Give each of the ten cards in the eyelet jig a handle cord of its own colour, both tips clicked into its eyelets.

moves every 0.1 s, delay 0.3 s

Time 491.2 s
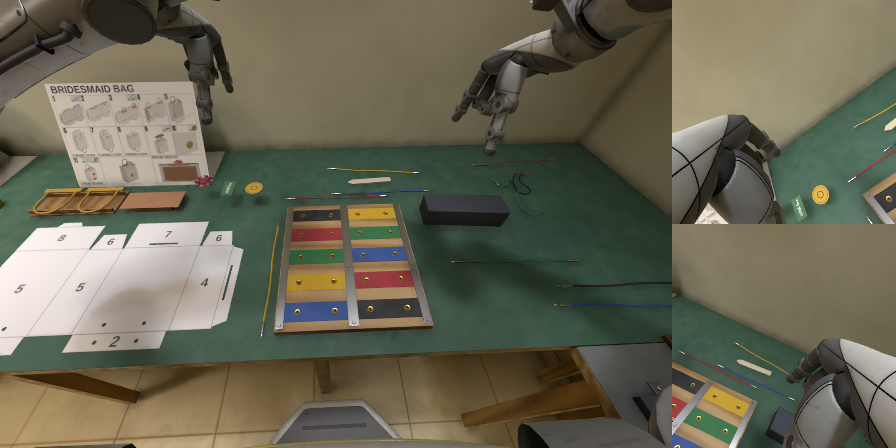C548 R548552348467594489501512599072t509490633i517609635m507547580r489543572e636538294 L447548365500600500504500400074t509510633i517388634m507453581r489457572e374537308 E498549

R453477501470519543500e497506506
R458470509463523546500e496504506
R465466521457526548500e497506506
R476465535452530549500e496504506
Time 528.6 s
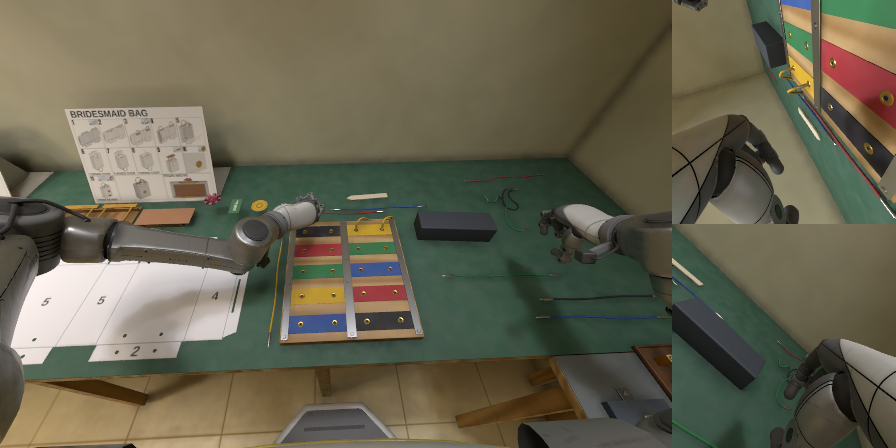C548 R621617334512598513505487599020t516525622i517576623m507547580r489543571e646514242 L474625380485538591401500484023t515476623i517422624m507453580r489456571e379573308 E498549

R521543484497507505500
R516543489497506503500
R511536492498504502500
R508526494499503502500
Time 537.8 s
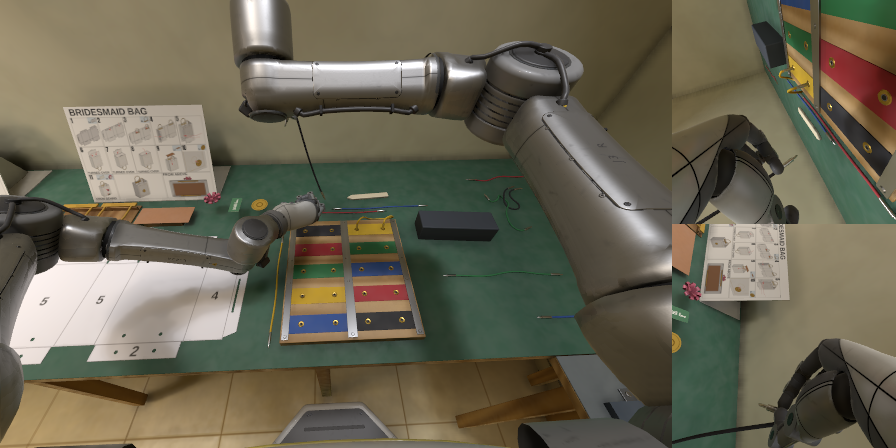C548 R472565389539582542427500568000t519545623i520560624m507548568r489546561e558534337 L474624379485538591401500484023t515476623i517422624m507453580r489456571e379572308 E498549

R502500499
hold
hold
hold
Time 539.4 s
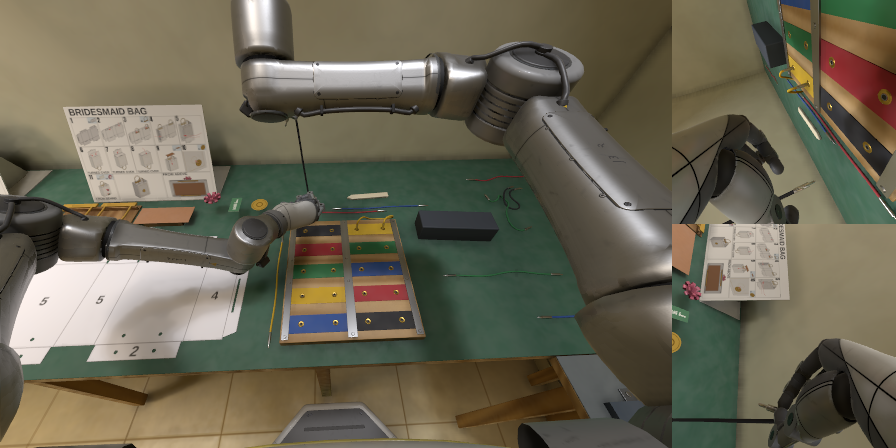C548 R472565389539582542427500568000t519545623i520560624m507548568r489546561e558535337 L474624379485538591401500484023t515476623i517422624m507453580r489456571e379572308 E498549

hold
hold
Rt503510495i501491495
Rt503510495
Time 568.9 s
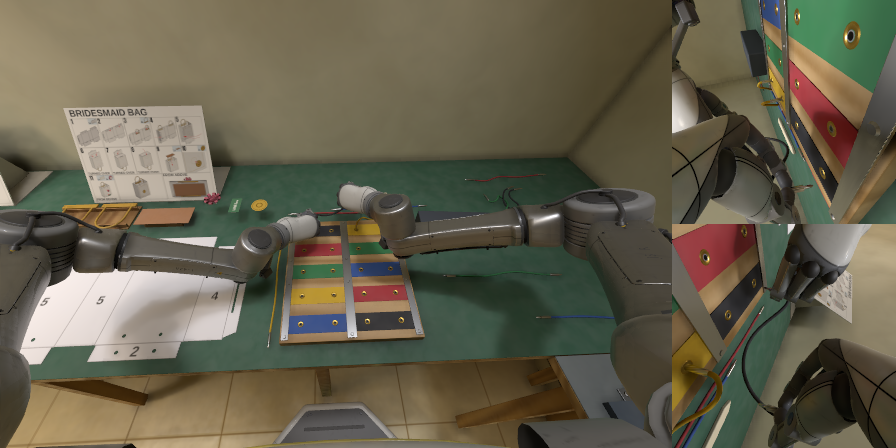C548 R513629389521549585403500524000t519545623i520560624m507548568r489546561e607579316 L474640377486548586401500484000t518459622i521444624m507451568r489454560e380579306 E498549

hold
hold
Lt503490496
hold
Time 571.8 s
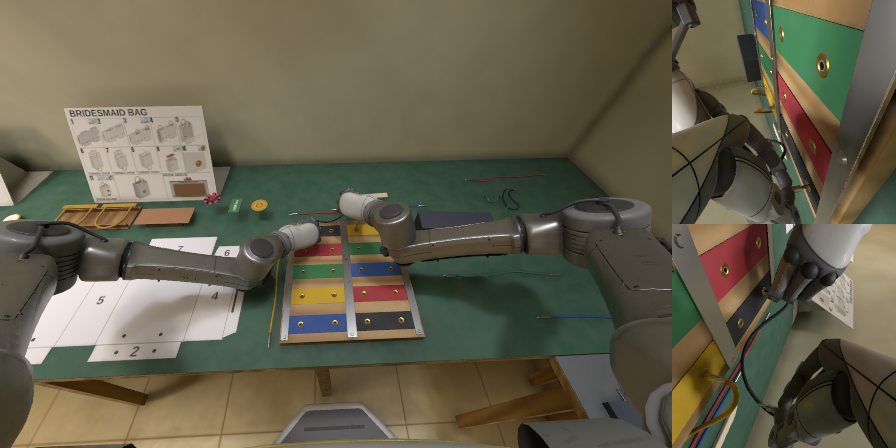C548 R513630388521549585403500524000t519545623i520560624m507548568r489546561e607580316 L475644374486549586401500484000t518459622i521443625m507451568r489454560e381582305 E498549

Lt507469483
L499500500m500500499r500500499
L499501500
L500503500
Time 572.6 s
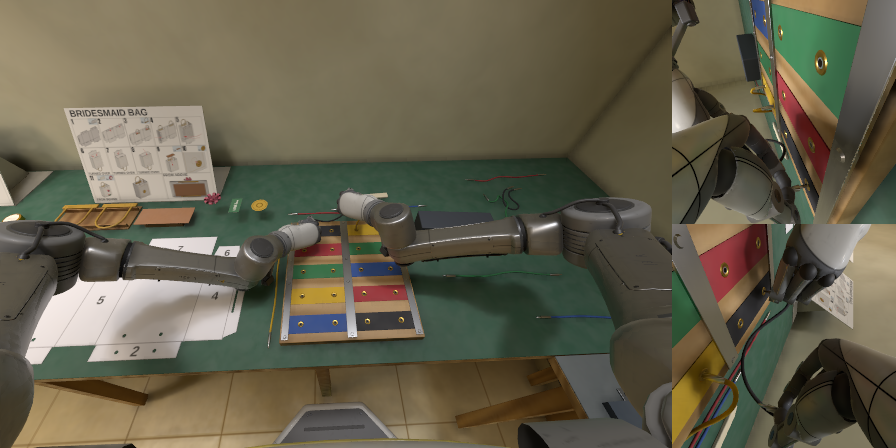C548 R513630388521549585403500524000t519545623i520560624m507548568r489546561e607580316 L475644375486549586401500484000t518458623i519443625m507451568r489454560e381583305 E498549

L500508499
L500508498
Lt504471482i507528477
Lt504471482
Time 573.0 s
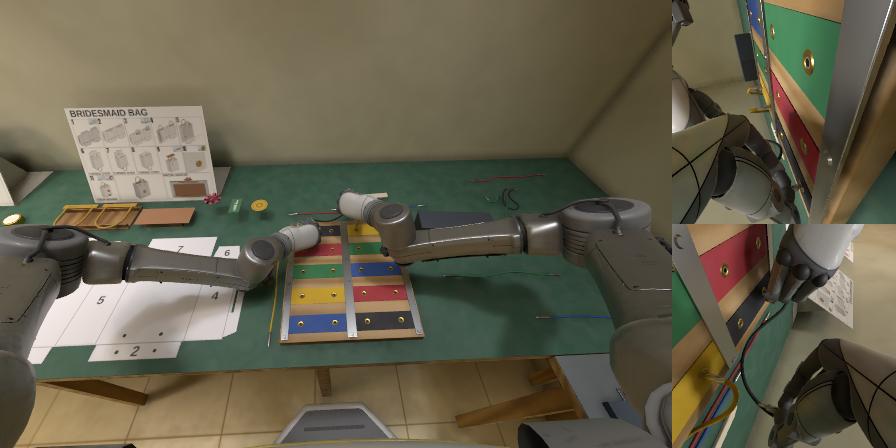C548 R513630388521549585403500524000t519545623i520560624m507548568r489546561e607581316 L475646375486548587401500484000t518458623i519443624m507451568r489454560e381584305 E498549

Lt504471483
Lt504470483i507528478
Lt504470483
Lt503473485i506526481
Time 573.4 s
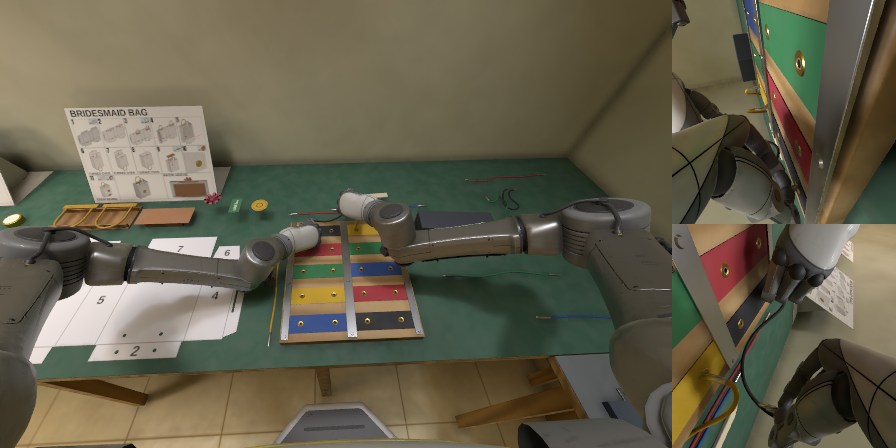C548 R513630388521549585403500524000t519545623i520560624m507548568r489546561e607581316 L475647375486548587401500484000t518458623i519444624m507451568r489454560e381585305 E498549

L500502498t501487495i502513493
L500501498t500501500i500501500
L500500498i499500500
L499498499i496499500
R494500495 L499493494t500501500i499498500e499494502
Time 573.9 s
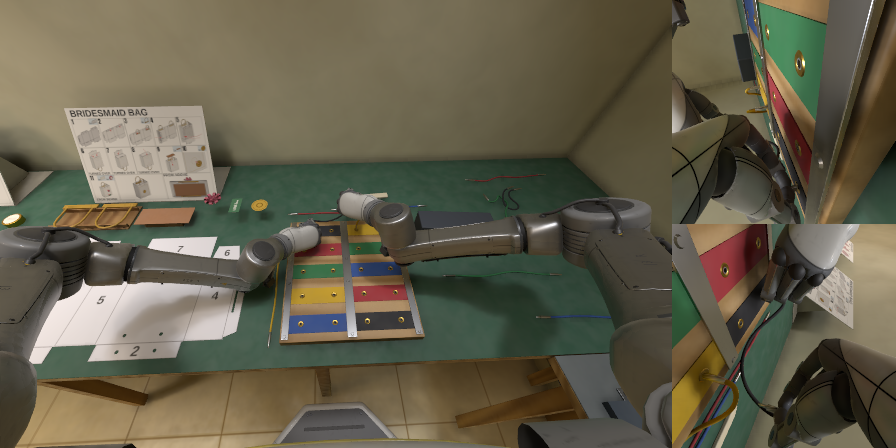C548 R513630388521549585403500524000t519545623i520560624m507548568r489546561e607580316 L475647375486548586401500484000t518458623i524443625m507451568r489454560e381585305 E498549

R486502490500499500500 L499489486t499502500i499497500e496492500
R476505484 L490486486t499506500i498493499m500501502r500501502e488488495
R470507480 L476483494t499508499i498491499m500501506r500501505e480483490
R469512480501500499500 L467482501t498510499i498490499m500502508r500503507e475480486
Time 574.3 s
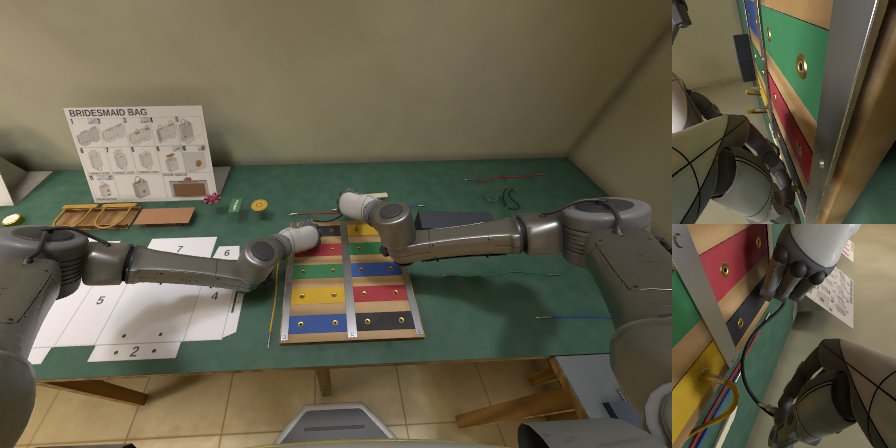C548 R512630387521549585403500524000t519545623i520560624m507548568r489546561e606581316 L474646374486549586401500484000t518459623i520442625m507451568r489454560e381584304 E498549

R473517483 L465483503t499510500i499490500m499501508r500502507e475480484
R480519488 L469486503t499508500i499491500m499500506r500501506
R488518492 L475488503
R495512495 L485492502t500502500m500499502
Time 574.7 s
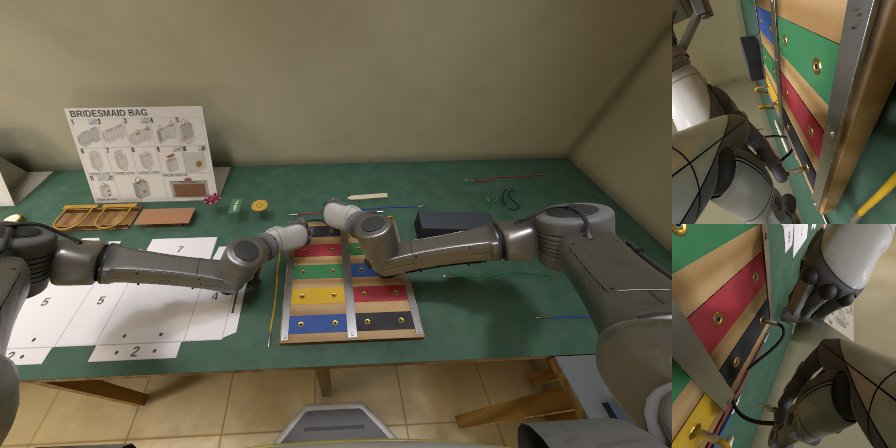C548 R501634381520549585403500523000t519545623i520560624m507548568r489546561e598587318 L466640371486549586401500484008t517467622i518433624m507453573r489455565e373578301 E498549

R499505498
Lm500500501
hold
hold
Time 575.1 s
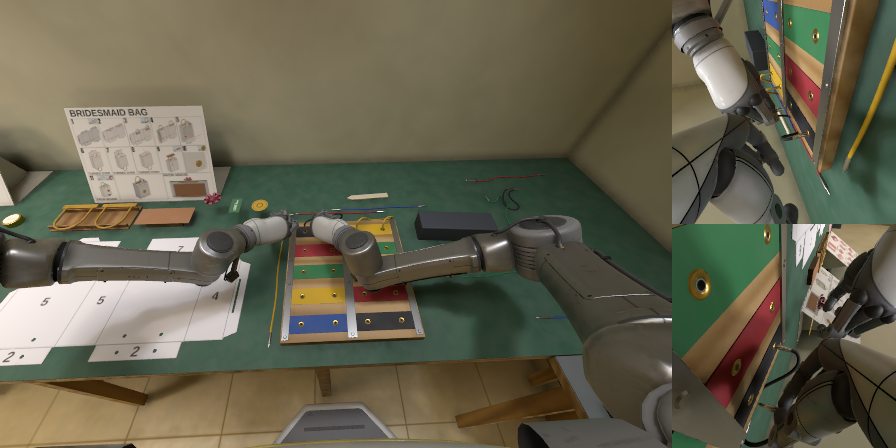C548 R495641377520548585403500523000t519545623i520560624m507548568r489546561e592594318 L455635372486549586401500484021t516475622i517424624m506453579r489456571e366572295 E498549

R500500496
R500502495
R501504496
R501504498
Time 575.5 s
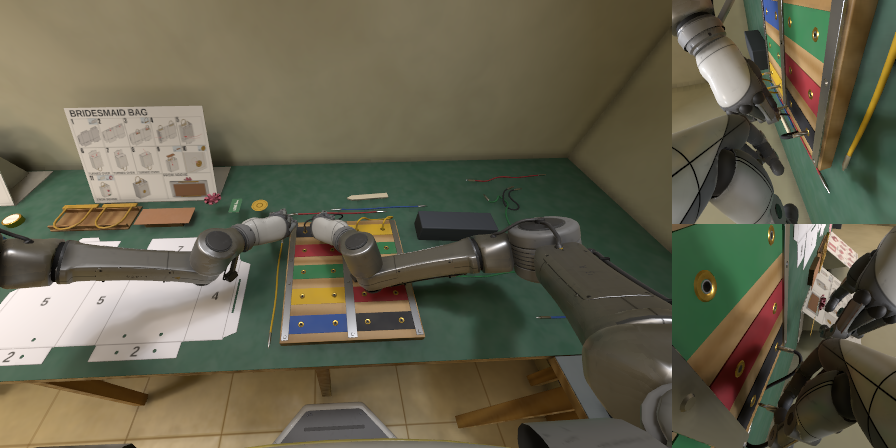C548 R495641377520548585403500523000t519545623i520560624m507548568r489546561e592594317 L455635373486549586401500484020t516475622i517424624m506453580r489456571e366572295 E498549

R500503498
R500502497
R501502497
R501501497
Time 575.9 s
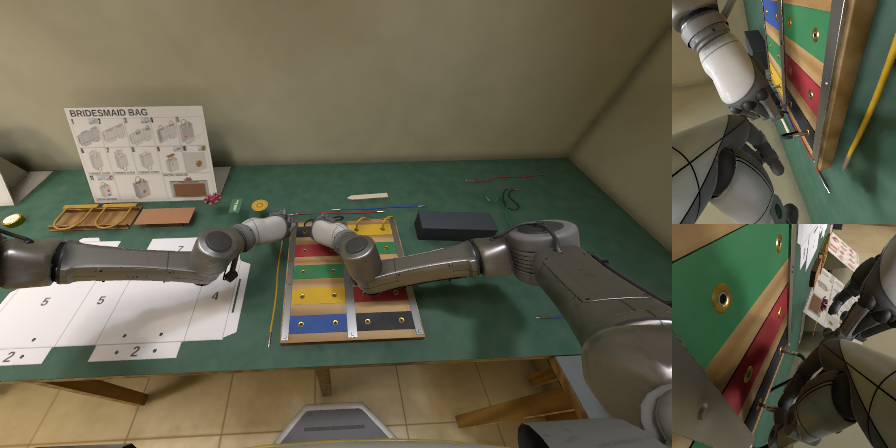C548 R495643376520548585403500523000t519545623i520560624m507548568r489546561e592595317 L455635373486549586401500484020t516475622i517424624m506453580r489456571e366572295 E498549

hold
R501500498
hold
hold
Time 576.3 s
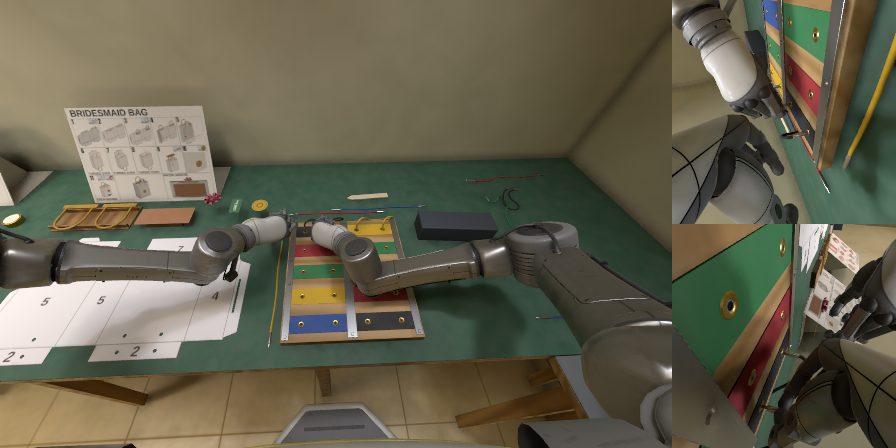C548 R495644375520548585403500523000t519545623i519560624m507548568r489546561e592596316 L455635373486549586401500484020t516475622i517424624m506453580r489456571e366572295 E498549

hold
hold
Rt503514493i502489495
R501499500t504523487i504480488m500500501r500500501
Rt505530481i506474481
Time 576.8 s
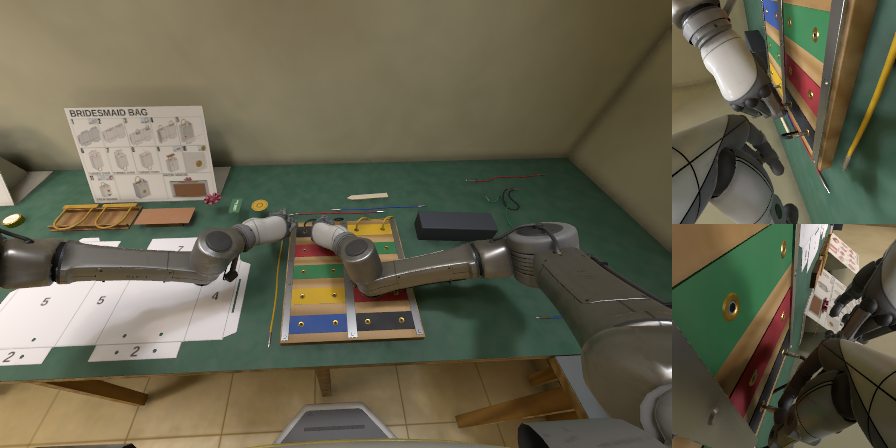C548 R495644375520548585403500523000t519545623i519560624m507548568r489546561e592596316 L455635373486549586401500484020t516475622i517424624m506453580r489456571e366572295 E498549

Rt505530481i506473481r499500500
R500500499t505531481i506472481m500500499r500500499
R500501499t504530481i507472479
R501504499t504530481
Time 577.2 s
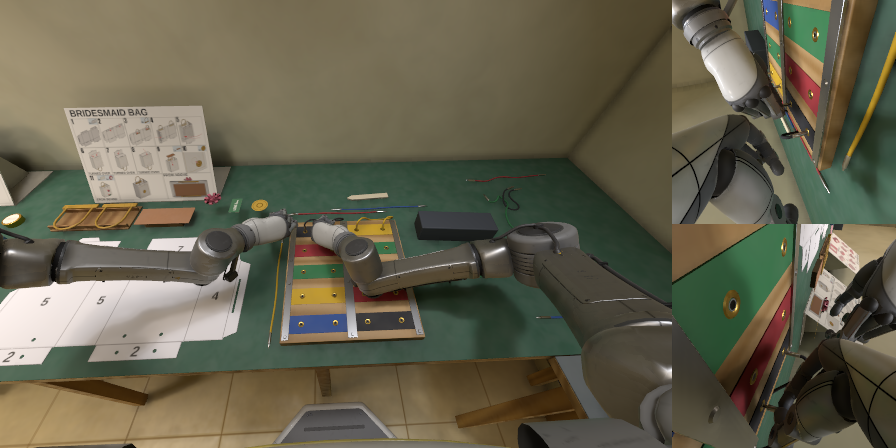C548 R495644375520548585403500523000t519546623i519560624m507548569r489546561e592596316 L455635372486549586401500484020t516475622i517424624m506453580r489456571e366572295 E498549

R501506499t505531480i507471479e499500500
R501507499t505531480
R501508499t505531480
R501508498t505531480
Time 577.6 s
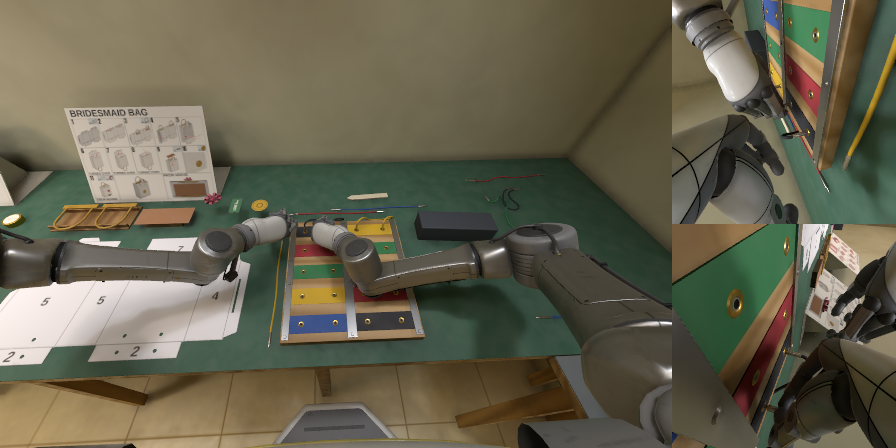C548 R495645376520548585403500523000t519546623i519560624m507548568r489546560e592596316 L455635373486549586401500484020t516475622i517424624m506453580r489456571e366572295 E498549

R501508499t505531480
R501508499t505531480
Rt505531480
Rt505531480
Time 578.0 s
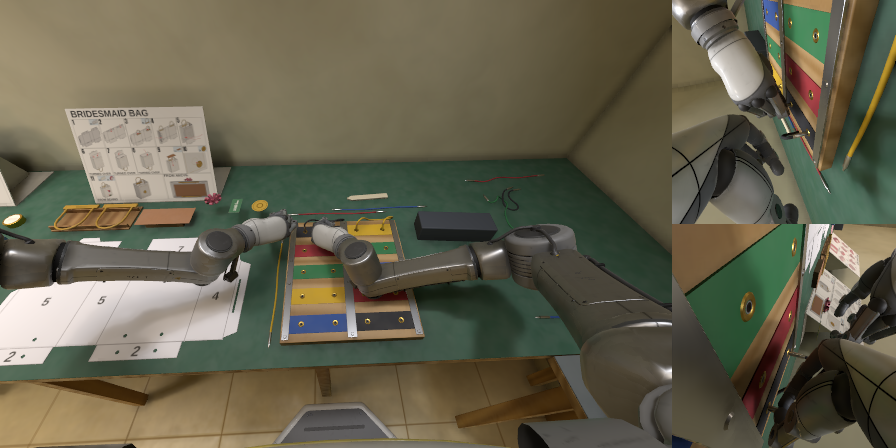C548 R495646376520547586403500523000t519545623i519560624m507548568r489546560e592597316 L455635373486549586401500484020t516475622i517424624m506453580r489456571e366572295 E498549

Rt505531480
Rt505531480
Rt505531480
Rt503525487i505478486 L499499499t500502500i500499500
R501506499t501509496i502492496 L492496493502499500500
R501505499t500499500i500501500 L483491485503498501500
R501502499 L475487478504497501500
R501496497500500500500t500499500 L470485474505497501500e479488473
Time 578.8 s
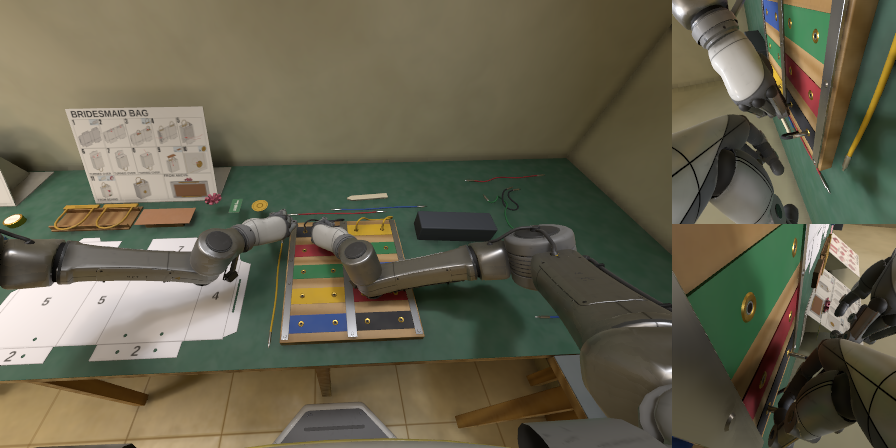C548 R494646376520547586403500523000t519545623i519559624m507548568r489546560e592597316 L455635373486548586401500484022t515476622i517423624m506453580r489456571e366572296 E498549

R499487489t500499500i500502500 L469485472506497501500e479487471
R497478483t499497500i499503500 L472485474506497501500
R496466487499502502500t499492500i499507500m500499504r500499503e499487508 L477488479504497501500
R495459496497505503500t499490499i499509500m500499507r500498506e496482512 L482491484503498501500
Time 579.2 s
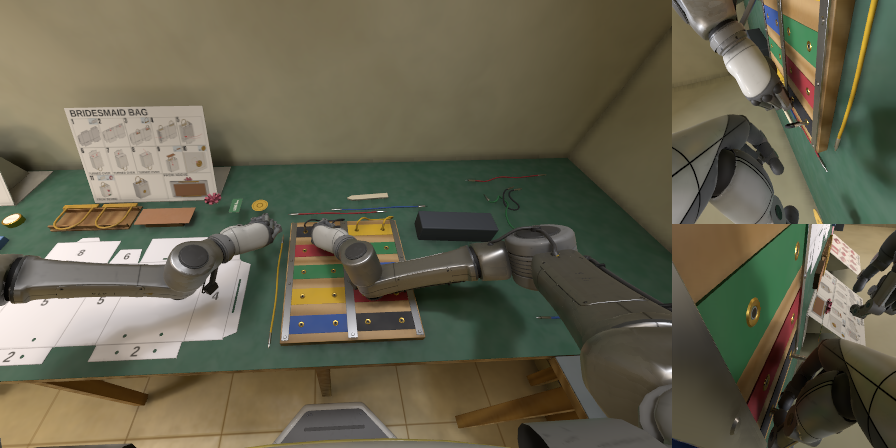C548 R495645374520548585403500523000t518543623i519561624m507548568r489546560e592596316 L442629362481542589402500479023t515476622i517423624m506453580r489456571e356567282 E498549

R493470504495509506500t498489499i499510500m499499509r500497507e489490510 L490496491
R491487509493512509500t499489500i499510500m499500507r500498507
R490496511492514511500t499492500m500500505
R490497511492514511500i499503500m500500503r500500503
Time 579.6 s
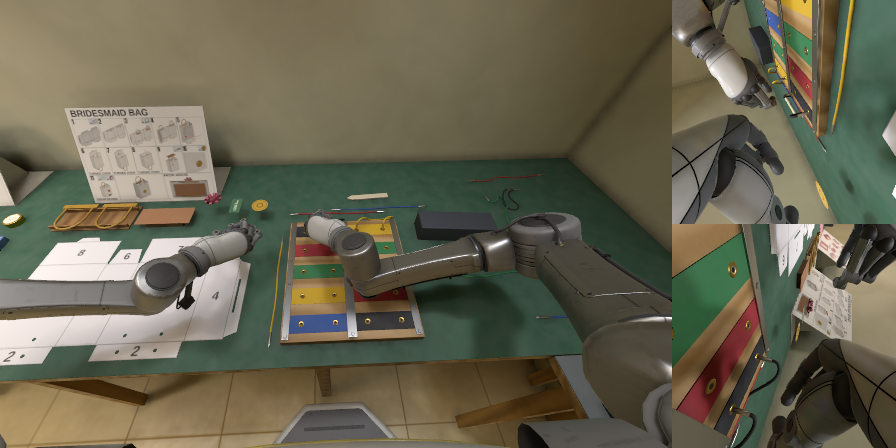C548 R493633371522551583404498527007t517535623i518569624m507547573r489545565e592592319 L434625356479538590403500477023t515477622i517423624m506453580r489456571e352564275 E498549

R490497510492514511500
R490497509492514511500i500499500
R490498509492514511500
R491498509493514511500
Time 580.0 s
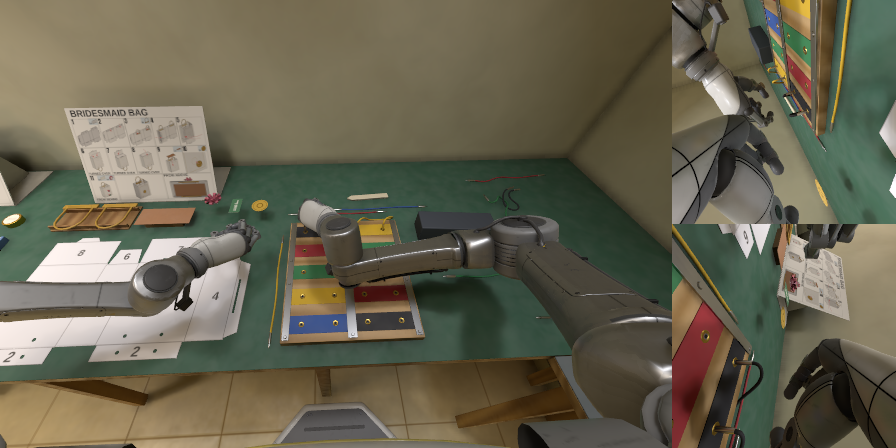C548 R488631375528565571412488546020t516526622i517577624m507547580r489543571e585595320 L434625355479538590403500477023t515477622i517423624m506453580r489456571e351563274 E498549

R492498510493514511500e480506502
R492497510492513511500
R491497510492513511500
R491498510492514510500 L501498499
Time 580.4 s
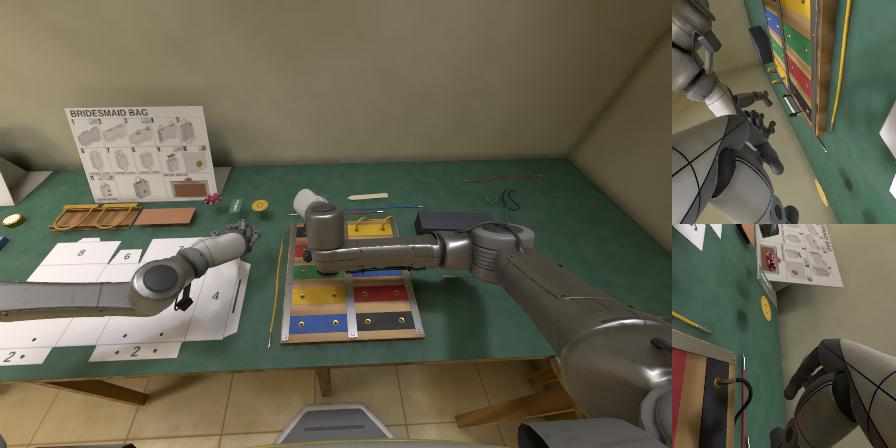C548 R484632379530577556426481565020t516526622i517576624m507547580r489543571e576600320 L434625355479538590403500477023t515477622i517423624m506453580r489456571e351563274 E498549

R492498510492514510500
R492497510492514511500 L501499499
R492498510493514511500
R492498510493513511500
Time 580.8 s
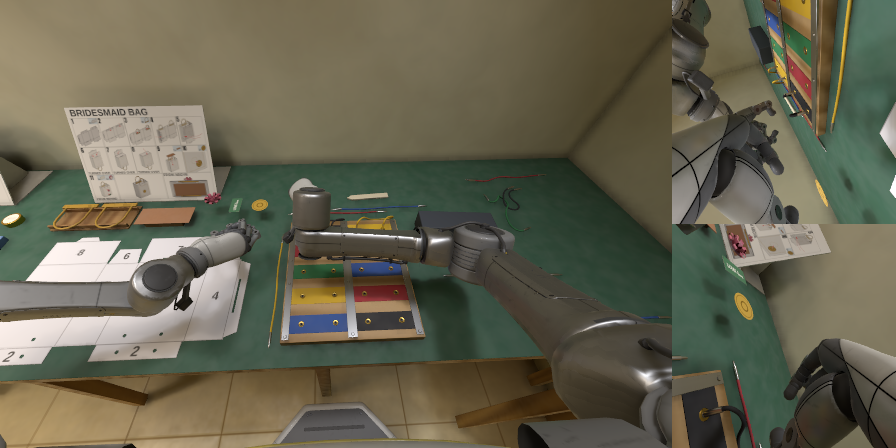C548 R480631384527589538446481582020t516525622i517576624m507547580r489543571e565602320 L434625355479538590403500477023t515477622i517423624m506453580r489456571e351563274 E498549

R492498510492513511500
R492498510492514511500
R491500511493514511500
R490504512493514510500
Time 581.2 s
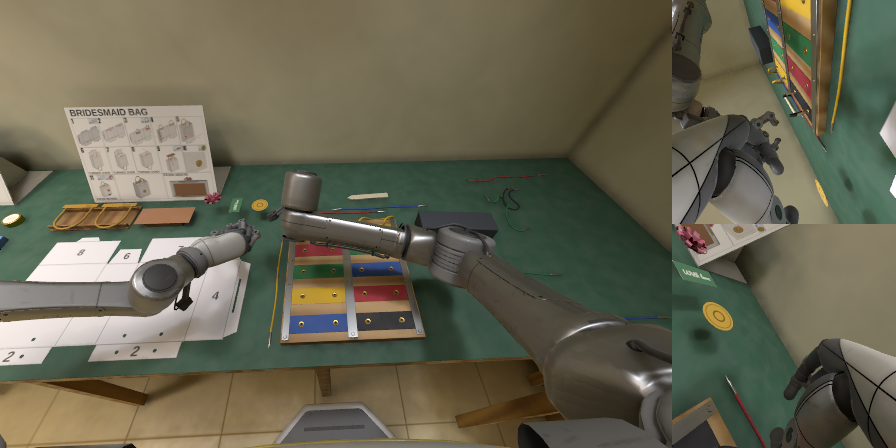C548 R476631387519595525464484592020t516525622i517576624m507547580r489543571e559603320 L435625355479538590403500477023t515477622i517423624m506453580r489456571e351563274 E498549

R488515514493513510500e475497499
R486526516494511509500e474497498
R487528514496508507500
R490523510498505504500
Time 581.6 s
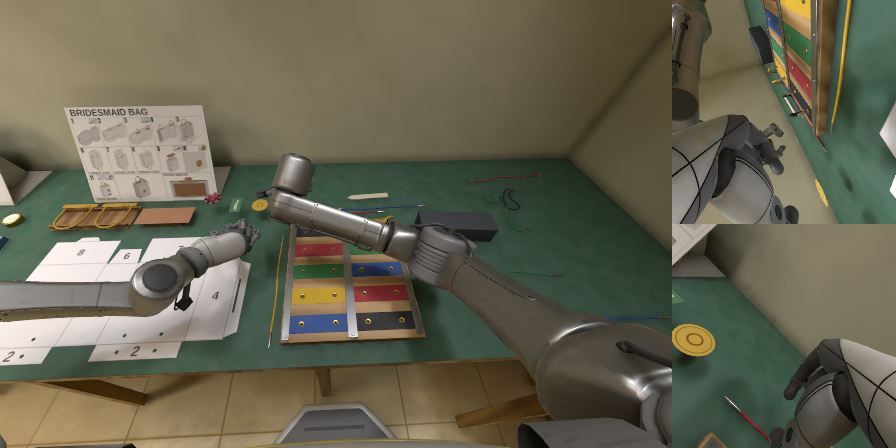C548 R471633392508599510485491599020t516525622i517576624m507547580r489543571e549603319 L435625355478538590403500477023t515477622i517423624m506453580r489456571e351563274 E498549

R495512505
R499503501500501501500
hold
hold
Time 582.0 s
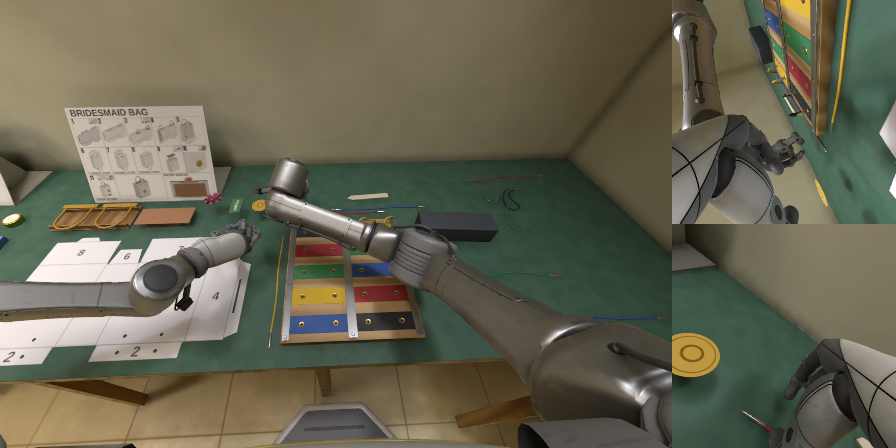C548 R466644397500600503497497600020t516525622i517576624m507547580r489543571e540603318 L435625355479538590403500477023t515477622i517423624m506453580r489456571e352563274 E498549

hold
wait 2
R502500499
hold
hold
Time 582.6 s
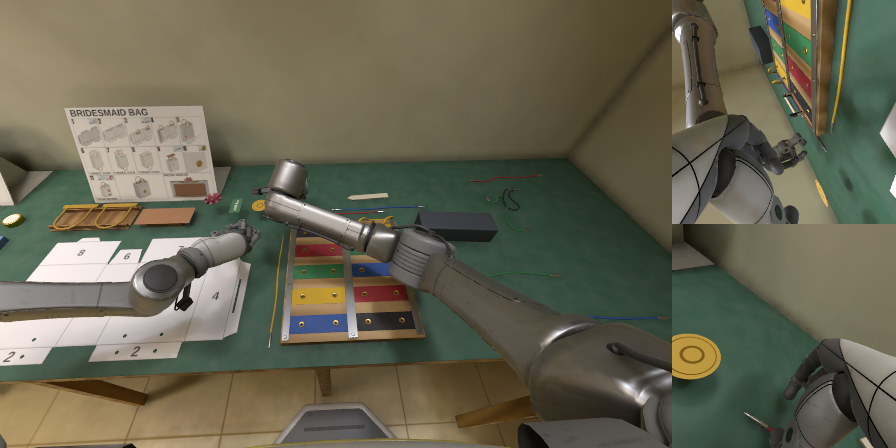C548 R466644397500600503497497600020t516525622i517576624m507547580r489543571e539603318 L435625355479538590403500477023t515477622i517423624m506453580r489456571e352563274 E498549

hold
R500505499t501504500i501496500
R499511500501500500500t501505500i501495500
R499516500t501505500i501495500
R500516499t501505500i500495500
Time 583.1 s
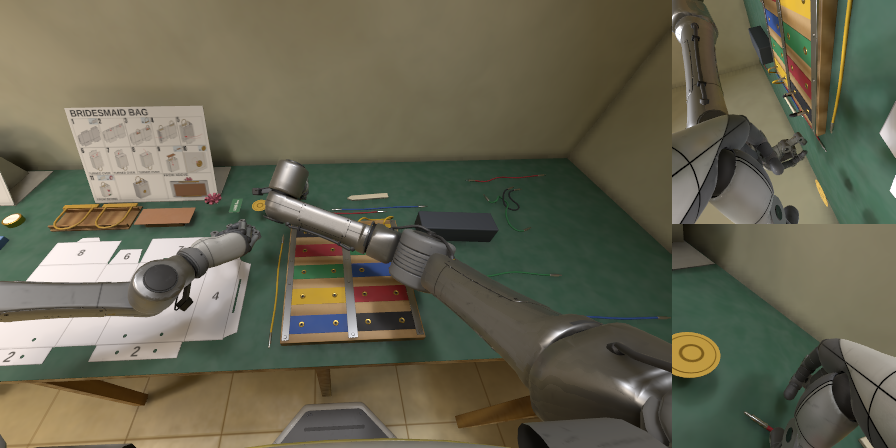C548 R466645397500600503497497600019t516526622i517576624m507547580r489543571e539603318 L435625355479538590403500477023t515477622i517423624m506453580r489456571e352563274 E498549

R501515499t501505500i500495500
R500513499t501505500i500495500
R501509499t501505500i501494500
R501506498t501505500i501494500
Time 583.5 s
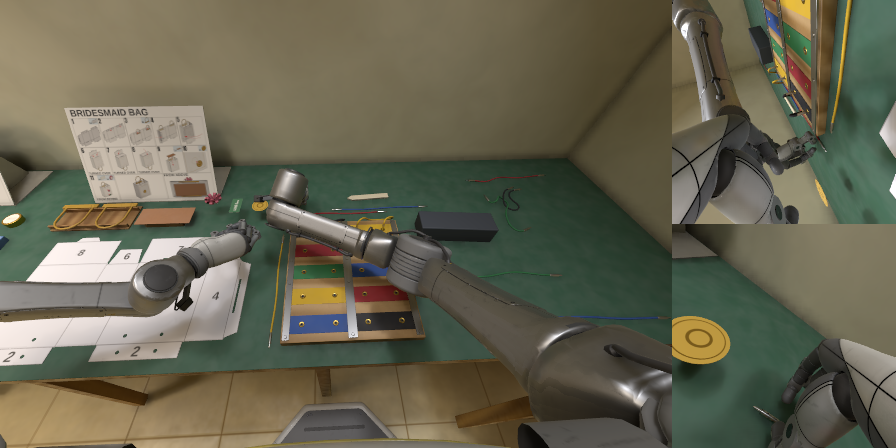C548 R465652398500600504497496600009t517533622i518569624m507547580r489543571e538605316 L435625355479538590403500477023t515477622i517423624m506453580r489456571e352563274 E498549

Rt501505500i501494500
Rt501505500i500495500
R501501499t501505500i500495500
Rt501505500i500495500
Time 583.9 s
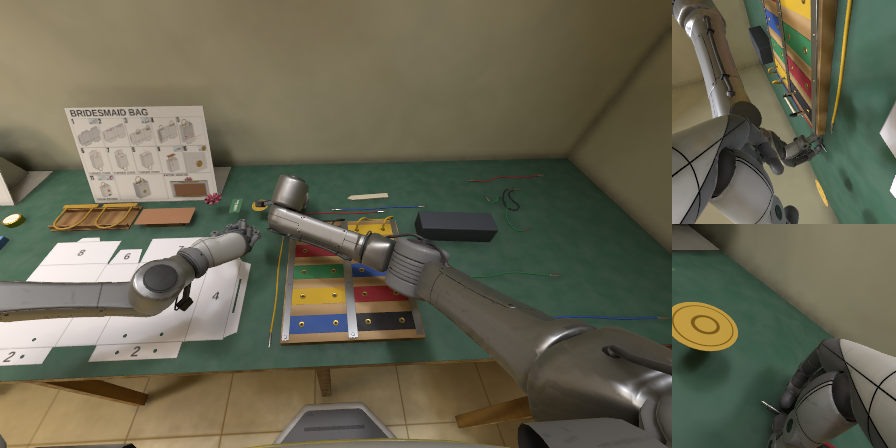C548 R465655398500600504497496600000t518538622i519563624m507547580r489543571e537606315 L435625355479538590403500477023t515477622i517423624m506453580r489456571e352563274 E498549

Rt500501500i500499500
Rt500504498i501496498m500500499r500500499
Rt500505497i501496497m500500497r500500497
Ri501495498
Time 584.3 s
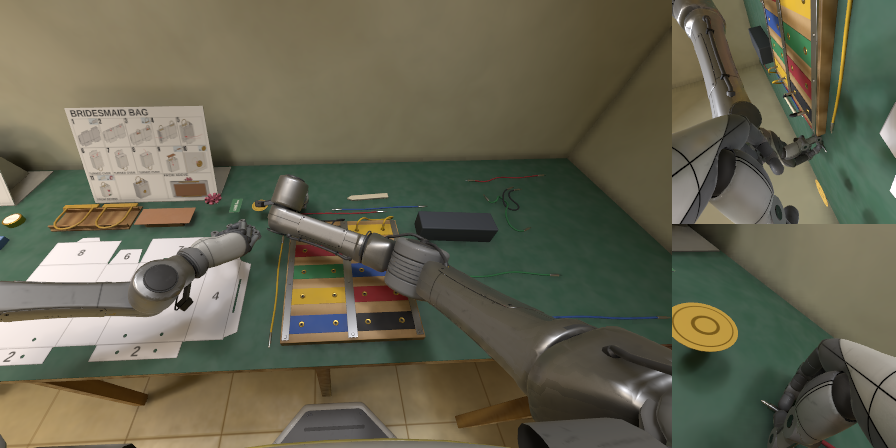C548 R465655398500600504497496600000t518542623i519559624m507547580r489543571e537606315 L435625355479538590403500477023t515477622i517423624m506453580r489456571e352563274 E498549

Rt500505498m500500497r500500497
Rm500500497r500501498
Rr500501498
hold
hold
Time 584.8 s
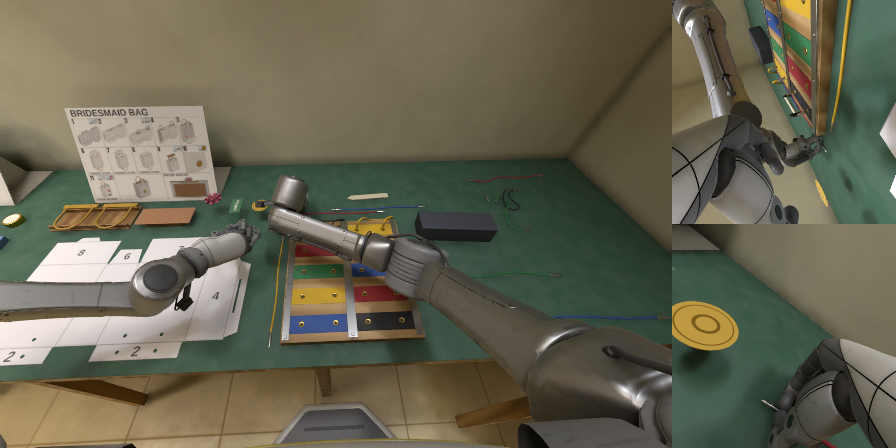C548 R465655398500600504497496600000t518542622i520559623m507547576r489543567e537606315 L435625355479538590403500477023t515477622i517423624m506453580r489456571e352563274 E498549

R501493499
R501485499
R501476499
R501471498500499499500t501507498i501495498m500501498r500501499e503489509
